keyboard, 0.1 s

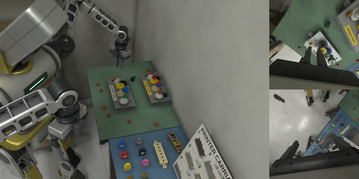R -153 692 469, 0 100 0, 47 0 88, 110. L -41 991 1189, -7 99 -9, 77 0 -64, 19. Base. Camera 1129, 3 70 71, 100 -5 0

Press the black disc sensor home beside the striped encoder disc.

L> d20 f6 w8 i1 e2 l1 z7
